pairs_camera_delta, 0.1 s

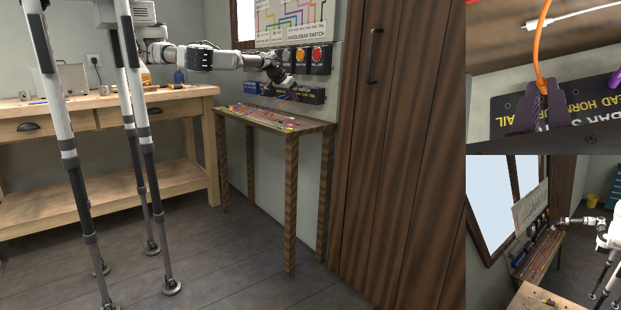R 285 -263 1299, 61 59 53, -46 -28 84, 11. Base. Camera 1061, -5 -94 -33

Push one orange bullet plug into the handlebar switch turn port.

position x=+7 y=+0 z=-1 rotation rx=-0.4 ry=-0.6 rz=+0.1 grip=-11
